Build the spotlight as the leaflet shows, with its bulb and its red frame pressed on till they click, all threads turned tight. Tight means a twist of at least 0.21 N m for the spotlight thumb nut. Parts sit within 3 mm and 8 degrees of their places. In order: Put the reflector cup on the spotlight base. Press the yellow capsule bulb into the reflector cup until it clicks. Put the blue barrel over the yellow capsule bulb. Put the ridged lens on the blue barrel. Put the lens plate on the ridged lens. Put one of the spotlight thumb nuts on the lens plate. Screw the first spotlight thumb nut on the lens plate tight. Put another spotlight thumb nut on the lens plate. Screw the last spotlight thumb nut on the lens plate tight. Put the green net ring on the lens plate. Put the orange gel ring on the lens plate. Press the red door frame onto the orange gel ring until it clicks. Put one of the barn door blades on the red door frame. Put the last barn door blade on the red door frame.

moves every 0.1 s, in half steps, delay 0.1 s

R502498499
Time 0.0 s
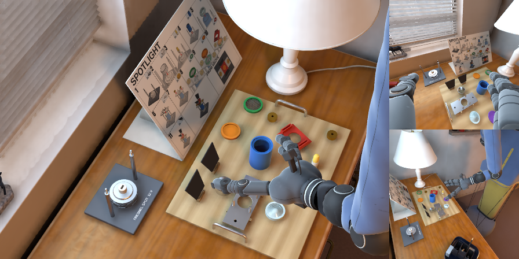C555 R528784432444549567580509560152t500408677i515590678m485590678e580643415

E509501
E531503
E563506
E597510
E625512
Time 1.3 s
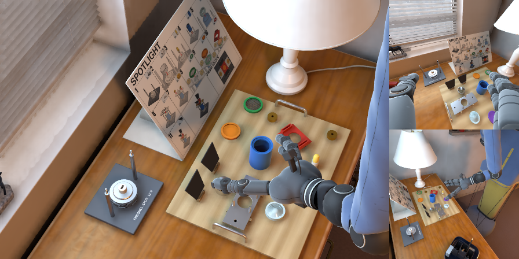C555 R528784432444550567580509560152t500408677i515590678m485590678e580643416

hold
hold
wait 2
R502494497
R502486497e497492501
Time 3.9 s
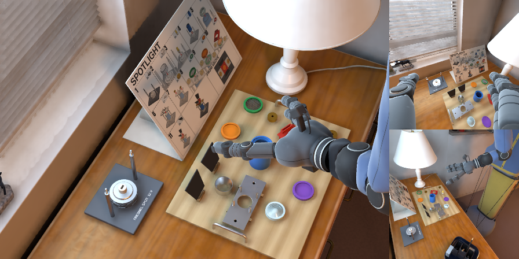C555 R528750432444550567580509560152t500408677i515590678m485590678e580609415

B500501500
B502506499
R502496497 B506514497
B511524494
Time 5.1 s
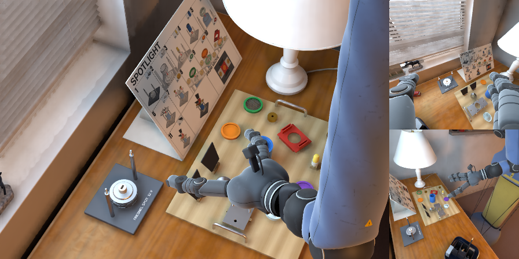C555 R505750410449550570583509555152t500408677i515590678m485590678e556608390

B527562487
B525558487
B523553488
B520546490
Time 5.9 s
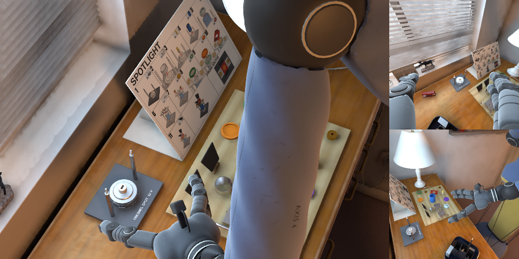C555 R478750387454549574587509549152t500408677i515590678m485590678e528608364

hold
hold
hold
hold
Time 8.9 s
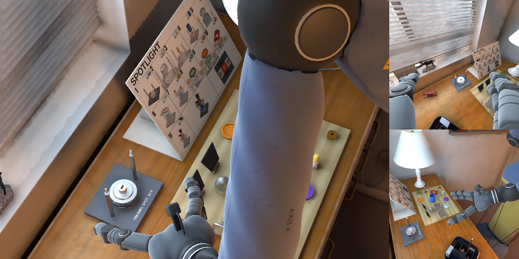C555 R477750386454550574587509549152t500408677i515590678m485590678e526608363

R514532526501496496500i500489500m500489500
R518540535499496494500t500510499i500490499m500490499
R523546539499496494500t500507499i500490499m500490499
R524544540499496494500t500507500i500489500m500489500
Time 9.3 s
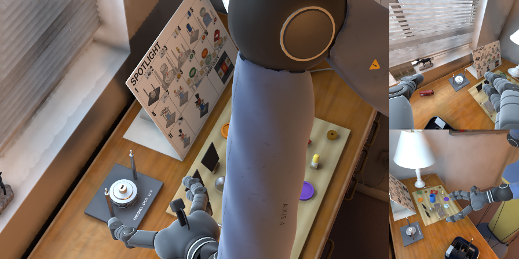C555 R479756391454551572586507550134t500421677i515577678m485577678e523612367

R524546537499494494500t500506500i500488500m500488500
R523544539500494493500t500507500i500488500m500488500e483532534
R524546537500496493500t500507500i500488500m500488500
R524544537499496494500t500508500i500488500m500488500
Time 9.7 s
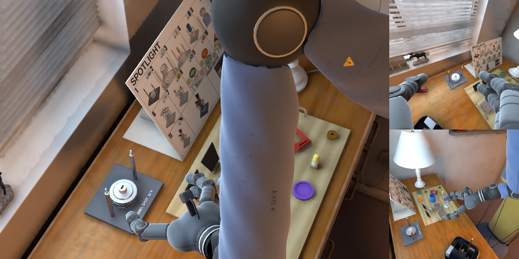C555 R483766400453553570584503554112t500429677i515563678m485563678e519619374

R523546539499494494500t500508500i500488500m500488500e482550575
R521544540499494494500t500509500i500488500m500488500e485560600
R521546540499496494500t500509500i500488500m500488500e487566611
R521546540499496494500t500510500i500490500m500490500e493568605
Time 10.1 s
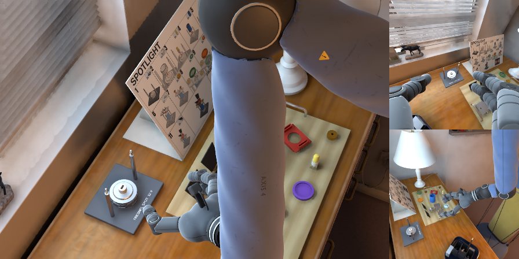C555 R487775408453556569583500556091t500437677i515551678m485551678e516628387

R523546539499494494500t500509500i500495500m500495500e500568603
R524546537501494496500t500511500i500496500m500496500e502568599
R522544536499494494500t500512500e510566598
R521544538499494494500t500503500i500496500m500496500e517560602
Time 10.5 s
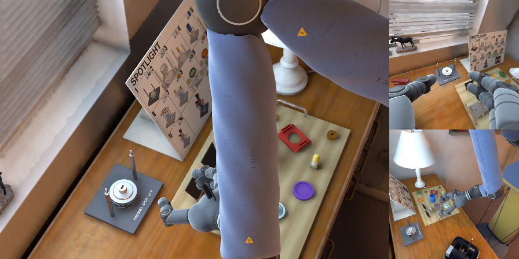C555 R492787418453559566580497559068t500450677i515541678m485541678e515642407

R520544539499494494500t500512498i500488498m500488498e523558601
R521546540499494494500t500503500i500498500m500498500e528558600
R521546540499494494500t500514498i500493499m500493499e533558596
R523546539499494494500t500498501i500506501m500506501e539558594
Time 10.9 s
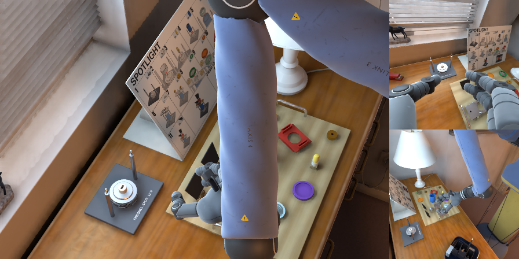C555 R496797427454562564578494563049t500461676i515533677m485533677e519654427

R524544537501494496500e539560590
R524546537501494496500t500494501e542562585
R524546537499494497500i500503500m500503500e546558583
R524546537499494497500e554552585
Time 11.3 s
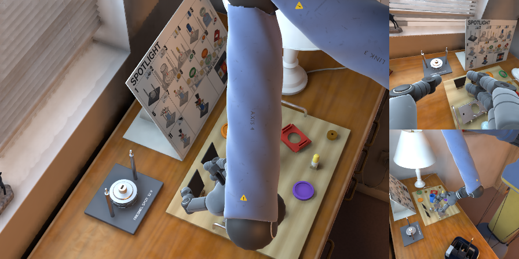C555 R500807435454564562575491566055t500460677i515538678m485538678e526666443

R524544537501494496500e558546583
R523544539501494496500e565540583
R523544539499494494500e572534583
R524546537498492496500e584532588
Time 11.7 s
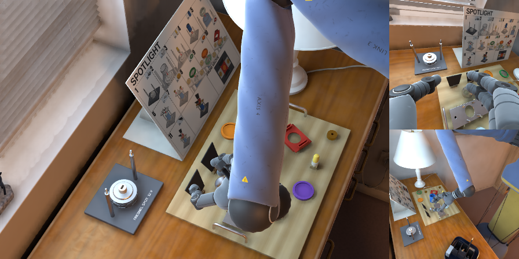C555 R504816443453565560572489568057t500459677i515539678m485539678e536676458

R522546536498492496500e596538594
R522544536498494496500e615548601
R524546537498494496500e630552604
R524546537498492496500e637544594
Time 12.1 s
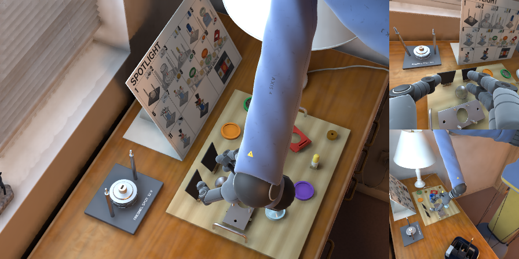C555 R508826452453567558569486571057t500459677i515539678m485539678e552685475

R522552536498492496500e624534576
R521552533498492496500e605522559
R512542518e574520536
R506532502e546520521
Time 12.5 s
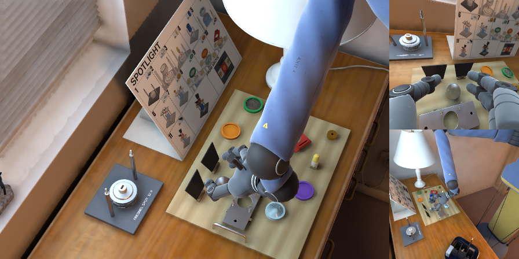C555 R513839462454569556565484574057t500459677i515539678m485539678e576695490

R499512494e521504509
hold
hold
hold
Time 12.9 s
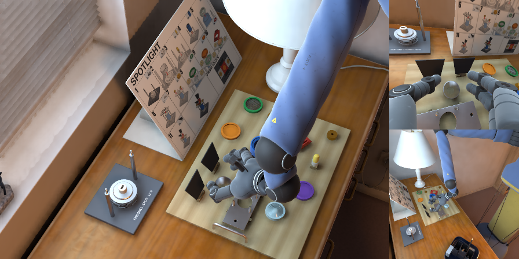C555 R514844463453569555564484575057t500459677i515539678m485539678e583699493

hold
hold
R500496493
R499494490
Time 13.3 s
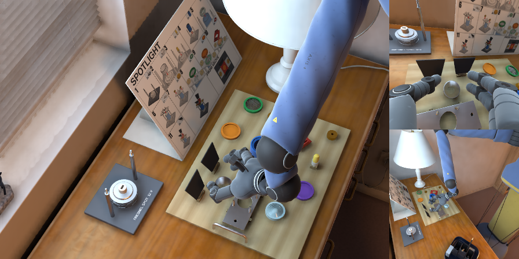C555 R514844463453569554564485575057t500459677i515539678m485539678e583699493

hold
hold
hold
R501504498e505504503
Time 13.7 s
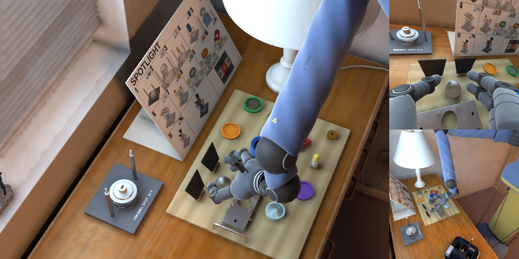C555 R514844462453569554564485575057t500459677i515539678m485539678e582699493

R503516499e509514504
R507528500e516524505
R507536500e518530505
R504536501e518530505
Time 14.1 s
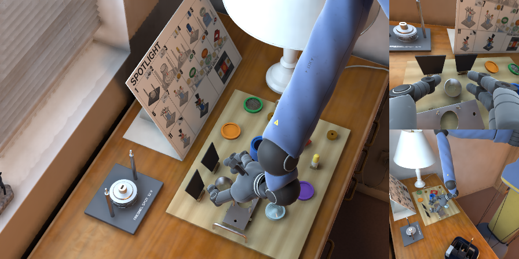C555 R514848463453569554564484575057t500459677i515539678m485539678e585703494

R504532498e517528504
R501524496e511520502
R501516496e506512502
R501508496
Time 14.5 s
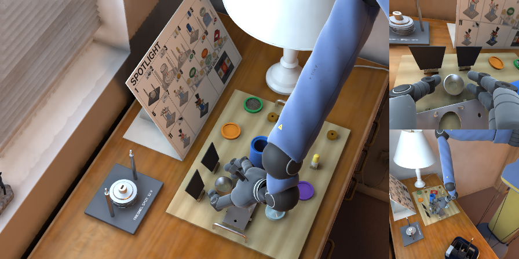C555 R515855463453569554564484575057t500459677i515539678m485539678e589710495

hold
hold
Rt500504500i500496500m500496500
Rt500512500i500488500m500488500
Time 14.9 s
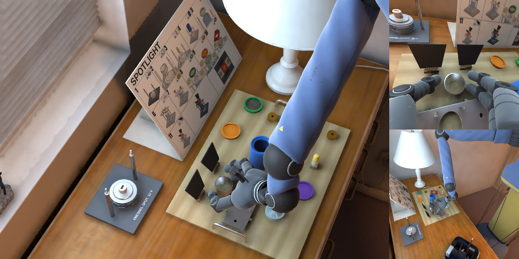C555 R515856463453569554564485575057t500459677i515539678m485539678e590711495

Rt500512500
Rt500501500i500499500m500499500
Rt500502499i500500499m500499499
Rt500504498i500500499m500497498
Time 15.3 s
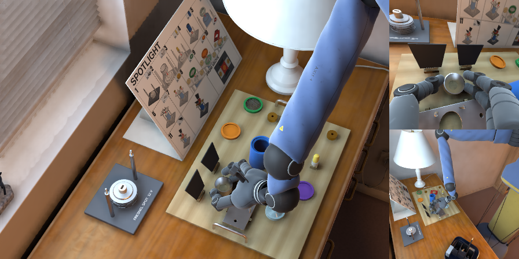C555 R515856463453569554564485575042t500467677i515531678m485533678e589711495

R501494498t500507498i500495499m500494499
R501484498e516498505
R501472498i500497500e529498510
R502468497m500493499e539502513
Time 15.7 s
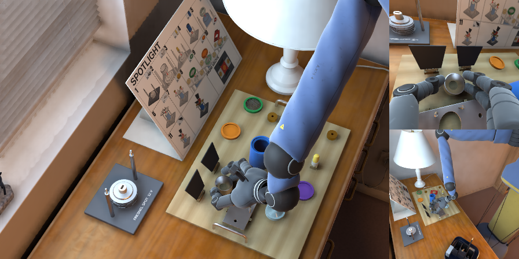C555 R515855463453569554564485575039t500469676i515528677m485532678e591711495

R501468496e536502511
R501480498i500499500
hold
R499496497
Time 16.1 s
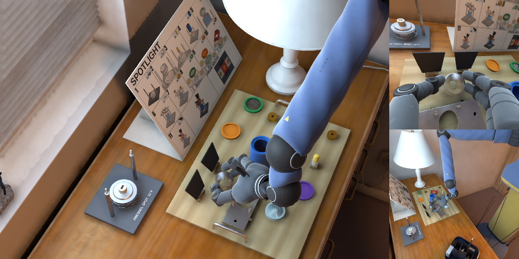C555 R515850463453570554564485576038t500469676i515527677m485532678e598712498

hold
hold
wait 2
R501498498
hold
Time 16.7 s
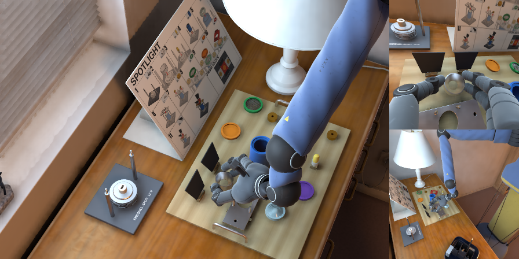C555 R515850463453569554564485575037t500469676i515526677m485532678e598712498

hold
hold
R501484496e517502504
R499470497e533506507
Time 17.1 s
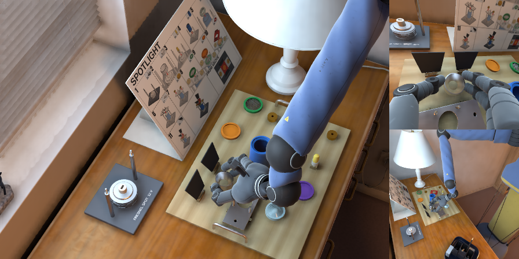C555 R515850463453569554564485575037t500469676i515526677m485532678e598712498

R493450496499502497500e537512510
R482434495499504497500e525518502
R468436494498508499500e497526491
R457452493498512499500e454522479
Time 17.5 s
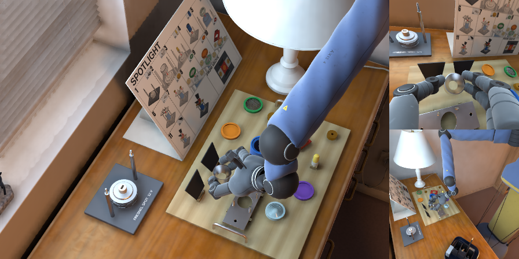C555 R513839463454570554565485575037t500469676i515526677m485532678e605714499

R451458492499514497500e419506474
R448458492499516497500e402486467
R433466490501522496500e378490456
R412474488501526496500e365496440
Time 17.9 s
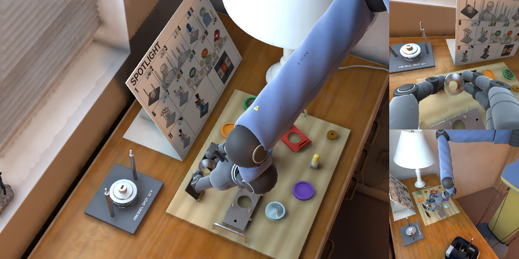C555 R504832462459572556570486570037t500469676i515526677m485532678e592715495

R402478486501528496500e352470430
R406482487502528497500e351446422
R411480487502528497500e359436415
R409480486502528497500e369442408
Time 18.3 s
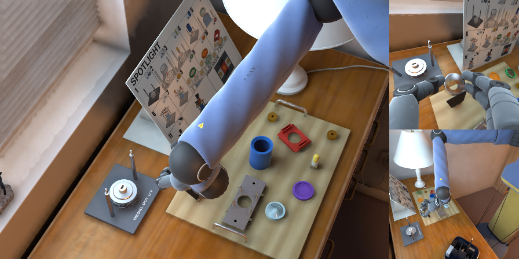C555 R484828460473573563583484554037t500469676i515526677m485532678e564709482

R402478486504528498500e376450400
R397482486504530498500e385466394
R394488486504530498500e392482384
R397498486506528499500e399500377
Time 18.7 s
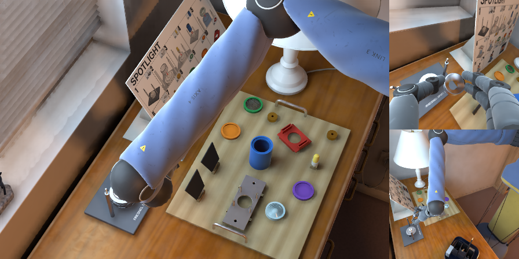C555 R463825458488572568592482536037t500469676i515526677m485532678e538698462

R421518486504522501500e415510385
R447534489503514502500t500504500m500492498e443522412
R474532495503506502500
R492522497
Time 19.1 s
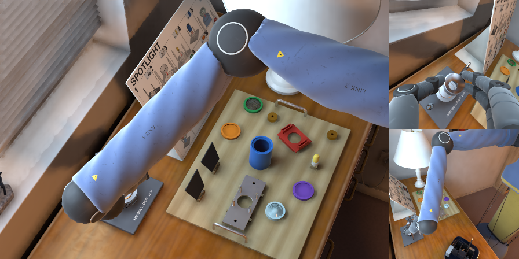C555 R449830457498570571596481522037t500469676i515526677m485532678e521699439

R504514498
hold
hold
R499498497
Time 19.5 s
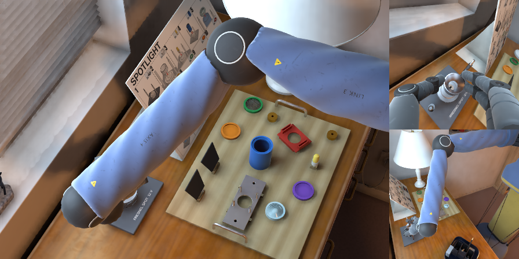C555 R448833457498570571596481521038t500469677i515526677m485532678e519702437

R499506497
R501514498
R501522498501500503500
R502524497
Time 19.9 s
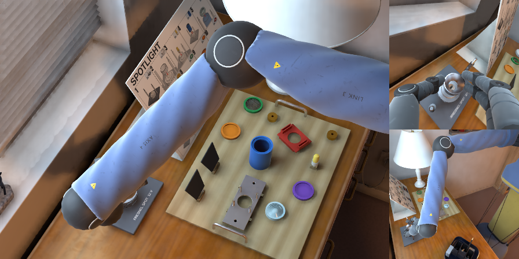C555 R448835456498570571596481521038t500469677i515526677m485532678e519703436

R502524497
R501518498
R501508498
R502500497
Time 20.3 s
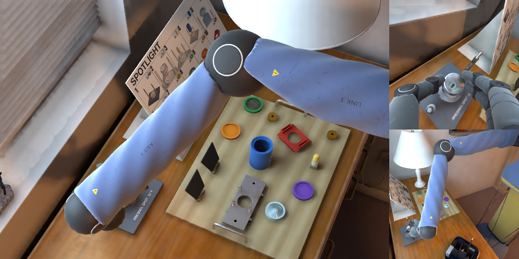C555 R448841457497570572596482521038t500469677i515526677m485532678e519708435

hold
hold
R502498497501500503500
R502500497
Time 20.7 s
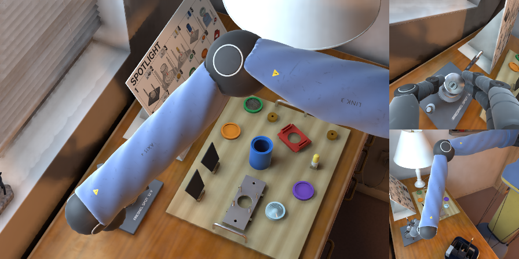C555 R448841457497570572596483521038t500469677i515526677m485532678e519708435

R501504498
R501508498
R502510497
R502512497
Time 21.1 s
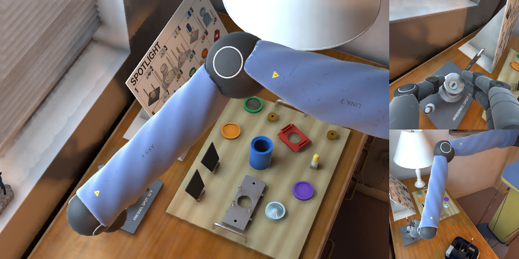C555 R448843457496570572596483521038t500469677i515526677m485532678e519709435

R501510498
R501508498
R501502498
R502500497
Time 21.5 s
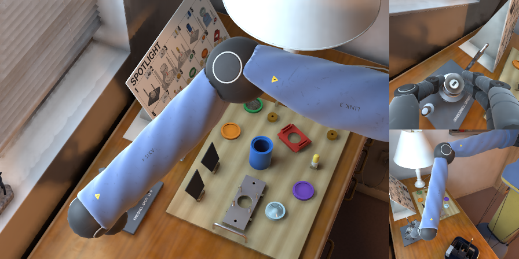C555 R448846457496570572596483521038t500469677i515526677m485532678e519711434

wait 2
Rt500503499m500496499
Rt500499500m500500501
Rt500498500i500502500m500502500
Rt500497500i500503500m500503500
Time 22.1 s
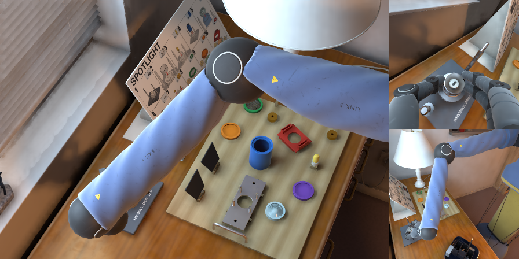C555 R448846457496570572596483521039t500468677i515526677m485533679e519711434

Rt500496500i500505500m500504499
Rt500494500i500508501m500505500
Rt500496500i500508501m500503500
Rm500501500
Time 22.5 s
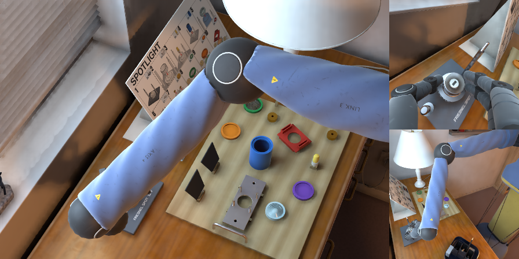C555 R448846457496570572596483521049t500463677i515532677m485537678e519711434

hold
Ri500502500
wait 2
R501484498
R502466497
R507438500499500502500
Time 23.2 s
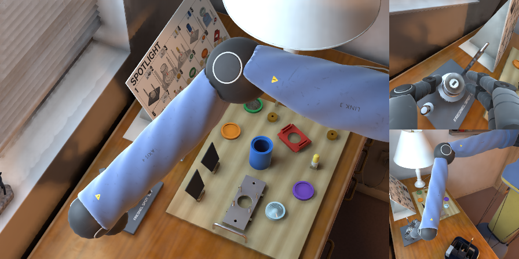C555 R448845457496570572596483521053t500462677i515537678m485537678e519711434

R521418501497500501500
R551410509491500499500
R584418514485500497500t500505500i500496500m500496500e557412592
R610442522481500497500t500512500i500488500m500488500
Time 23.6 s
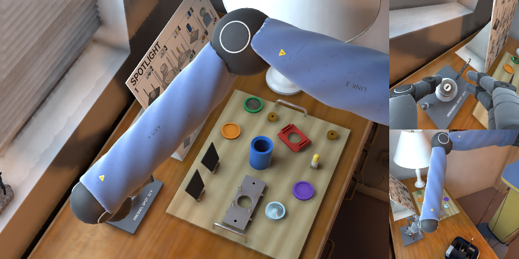C555 R453831457495572570596485522053t500462677i515537678m485537678e524698444

R626468523479500496500t500512500m500488500e592442608
R634492525476500496500t500512500i500488500m500488500e604462608
R632506524476500496500t500502500i500499500m500499500
R633516523474500495500t500505498i500496499m500496499
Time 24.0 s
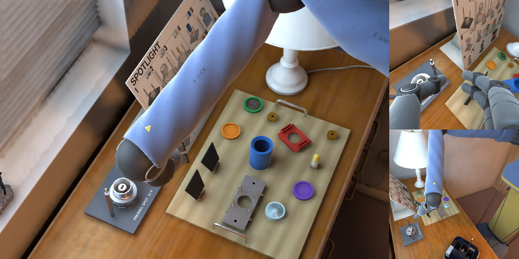C555 R477823462495581559596487526029t500474677i515526678m485526678e542683466

R632510524474502495500t500501500i500499500m500499500
R635514524474502495500t500505499i500497499m500496499
R632514524475500498500t500506499i500496499m500496499e652502585
R632512524475498498500t500499500i500500501m500500501
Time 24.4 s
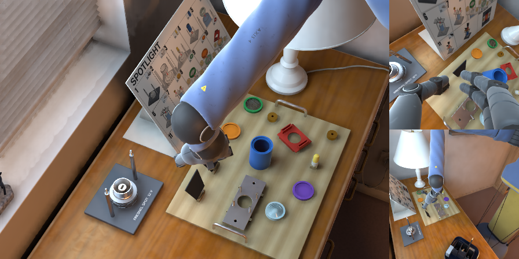C555 R505827467497590544595490528023t500477676i515523678m485523678e569683487

R631512523476500496500t500501500i500498500m500498500
R624512522478500497500t500498501i500502501m500502501
R622514522478500497500t500503500i500499500m500498500e667514544
R619514523478498497500t500499500i500501500m500500501e665514533
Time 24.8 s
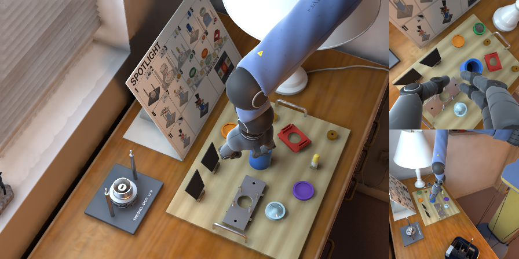C555 R531830472498596529595493530020t500479676i515522678m485521678e602684501

R619512523478498497500t500499500i500498500m500499500e664516523
R620514521477500499500e670518513
R620514521477500499500
R612518518479500499500
